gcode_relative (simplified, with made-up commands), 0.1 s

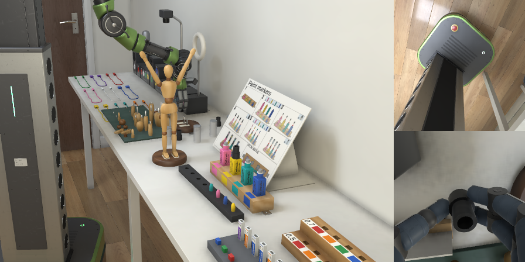R 250 -606 54, -6 -4 -100, -95 -30 7, 16, tips 0 -17 144, 12 16 146, -12 16 146. L 235 159 244, 0 0 -100, 57 -82 0, 126, tips 0 75 145, 12 -74 147, -12 -74 147. Base. Camera -1848 -592 697, 94 -4 -34, -4 -100 1

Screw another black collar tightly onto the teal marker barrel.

T1 G91 G1 X-1.1 Y1.9 Z8.5 A-1.0 B-0.1 C5.8 S1.0
